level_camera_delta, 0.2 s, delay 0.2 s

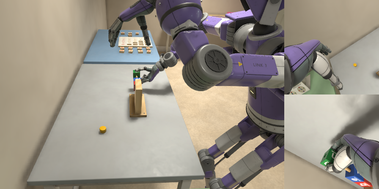R -10 545 1093, -100 1 -7, 1 100 -1, 37, tips 15 21 124, 24 73 125, 6 73 125, -10 43 56. L -30 204 652, 0 100 0, 100 0 7, 96, tips 15 12 123, 21 -106 124, 4 -106 125, -13 -107 122. Base. Camera 655, 2 53 85, 100 -4 0

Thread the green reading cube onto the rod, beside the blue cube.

R501500482500500500485t502518496i499490498m500491497r500500500 L500500500
